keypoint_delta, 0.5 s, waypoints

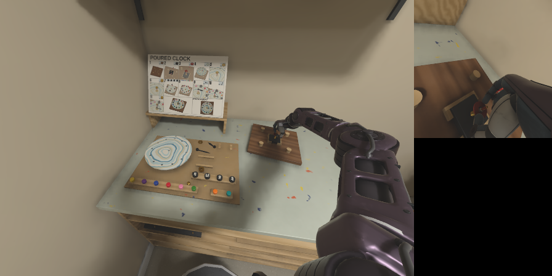R 368 473 563, 1 100 -1, -3 1 100, 12, tips 15 22 91, 15 55 92, 5 38 53, -8 35 47, -18 35 42. Base. Head -18 41. Camera 532, 0 66 75, 100 0 0

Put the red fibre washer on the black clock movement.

R501507499499500512500500489t500505498i501494498m500500500r500499501l500500500 B500500500 E501500
